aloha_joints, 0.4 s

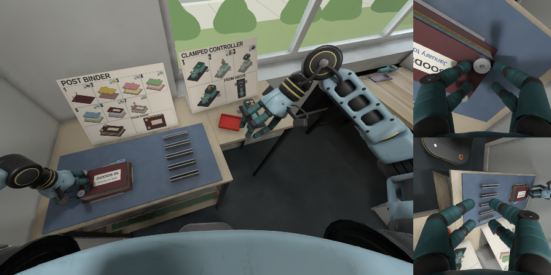R joints 45 53 -35 115 -77 96 124, 390 -145 275, -19 54 -82, -27 78 57, 19, tips 19 -18 131, 19 18 131, -19 18 131, -19 -18 131. L joints 9 107 -54 119 77 -42 -20, 294 465 69, 6 5 -100, -68 73 0, 30, tips 19 23 131, 19 -23 131, -19 -23 131, -19 23 131. Torso joints 822. Base. Camera 123 -2 651, 54 -3 -84, -5 -100 0
[0.157, 1.868, -0.940, 2.081, 1.351, -0.726, -0.347, 0.27, 0.019, 0.023, 0.131, 0.019, -0.023, 0.131, -0.019, -0.023, 0.131, -0.019, 0.023, 0.131, 0.780, 0.925, -0.613, 2.004, -1.349, 1.675, 2.167, 0.17, 0.019, -0.018, 0.131, 0.019, 0.018, 0.131, -0.019, 0.018, 0.131, -0.019, -0.018, 0.131, 0.822, 0.000, 0.000, 0.000]

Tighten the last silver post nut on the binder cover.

[0.200, 1.859, -0.973, 2.087, 1.350, -0.824, 0.657, 0.27, 0.019, 0.023, 0.131, 0.019, -0.023, 0.132, -0.019, -0.023, 0.131, -0.019, 0.023, 0.131, 0.780, 0.925, -0.613, 2.004, -1.349, 1.675, 2.167, 0.17, 0.019, -0.018, 0.131, 0.019, 0.018, 0.131, -0.019, 0.018, 0.131, -0.019, -0.018, 0.131, 0.822, 0.000, 0.000, 0.000]
